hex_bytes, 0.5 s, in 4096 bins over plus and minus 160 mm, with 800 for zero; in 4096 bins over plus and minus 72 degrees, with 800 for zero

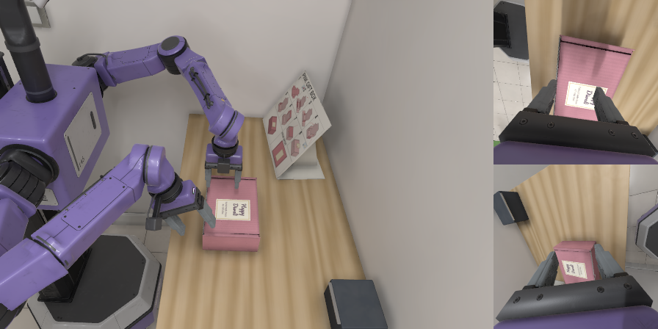R -57 660 491, 45 89 1, -89 45 -1, 70. L -2 707 681, 0 100 0, 100 0 1, 70. Base. Camera 840, 6 68 73, 100 -10 0

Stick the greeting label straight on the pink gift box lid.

7FD7F87FB7FD8037FE418C2C80D5F17FB802800420800800800
